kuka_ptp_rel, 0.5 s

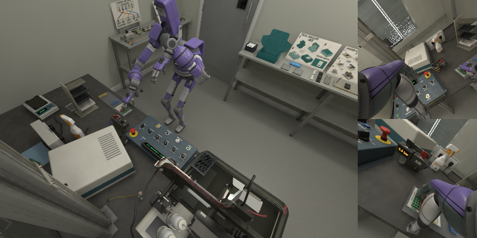R joints 71 17 -55 82 15 -71 50, 605 -44 792, 2 0 -100, 100 1 2, 77, tips 15 1 124, 24 93 126, 6 93 124, -10 40 65. L joints 111 51 -42 116 71 -110 50, 485 217 1179, 0 0 -100, -100 0 0, 96, tips 15 12 123, 21 -106 124, 4 -106 125, -13 -107 122. Torso joints 419. Base. Camera 1138 894 1855, -52 -38 -77, -64 76 5

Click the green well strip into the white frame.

R: PTP_REL {A1 -0.55, A2 -0.49, A3 -0.23, A4 -1.78, A5 -0.61, A6 1.71, A7 0.02}
R: GRIP(77.9)
R: SET_middle({middle_x -0.2, middle_y 1.1, middle_z 0.9})
L: PTP_REL {A1 0.01, A2 -0.11, A3 -0.10, A4 -0.35, A5 -0.15, A6 0.11, A7 -0.23}
